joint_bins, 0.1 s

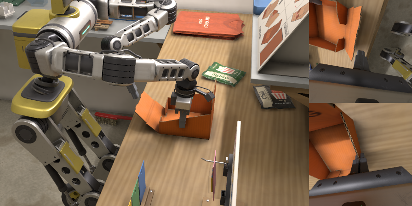R joints 101 25 -116 87 -76 70 56, 477 -113 56, -4 0 -100, 2 -100 0, 2. L joints 90 9 -101 132 -117 95 34, 284 1 78, 39 0 -92, -92 0 -39, 0. Torso joints 346. Base. Camera 631 -1392 950, -16 83 -53, 98 20 1

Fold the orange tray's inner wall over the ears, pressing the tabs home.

128 128 128 128 128 128 128 0 130 131 128 125 127 126 122 0 128 128 128 128
